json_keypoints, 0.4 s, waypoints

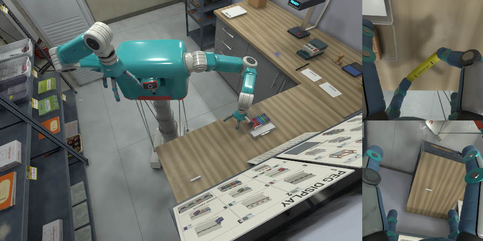R 353 -24 502, 0 0 -100, 0 100 0, 126, tips 0 -73 123, 72 0 123, 0 72 123, -72 0 123. L 242 523 59, 4 -2 -100, 97 -24 4, 56, tips 0 35 123, 82 0 119, 0 -35 123, -80 0 120. Base. Camera 873 300 1027, -55 -11 -83, -7 99 -8
{"right": {"points": [352.9, -24.2, 621.6, 352.6, -97.1, 501.5, 352.5, 49.0, 501.7], "thumb": [0.0, -72.6, 123.2], "index": [72.4, 0.0, 123.3], "middle": [0.0, 72.4, 123.3], "ring": [-72.4, 0.0, 123.3]}, "left": {"points": [237.9, 524.9, 178.5, 278.9, 513.6, 60.1, 205.3, 531.8, 57.1], "thumb": [0.0, 34.8, 122.9], "index": [81.9, 0.0, 118.7], "middle": [0.0, -34.5, 122.7], "ring": [-79.6, 0.0, 120.3]}, "base": [0.0, 0.0, 0.000]}

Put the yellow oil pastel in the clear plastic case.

{"left": {"points": [225.4, 569.5, 171.4, 262.2, 578.5, 53.5, 203.1, 562.7, 49.7], "thumb": [0.0, 28.9, 121.8], "index": [79.2, 0.0, 120.6], "middle": [0.0, -25.7, 120.9], "ring": [-79.3, 0.0, 120.6]}, "base": [0.0, 0.1, 0.000]}
